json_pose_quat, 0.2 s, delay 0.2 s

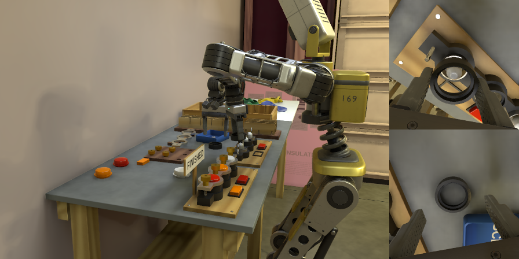R 431 -92 67, 0 0 -100, 100 -2 0, 80. L 308 41 99, -12 -6 -99, 49 -87 -1, 57. Base. Camera 65 1339 417, 30 -93 -22, -95 -31 0
{"right": {"position": [0.431, -0.092, 0.067], "rotation": [0.001, 0.713, 0.701, 0.001], "gripper": 0.080}, "left": {"position": [0.308, 0.041, 0.099], "rotation": [0.013, 0.965, 0.251, -0.067], "gripper": 0.057}, "base": [0.000, 0.000, 0.000]}

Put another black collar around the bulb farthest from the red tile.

{"left": {"position": [0.301, 0.036, 0.075], "rotation": [0.017, 0.966, 0.251, -0.068], "gripper": 0.054}}
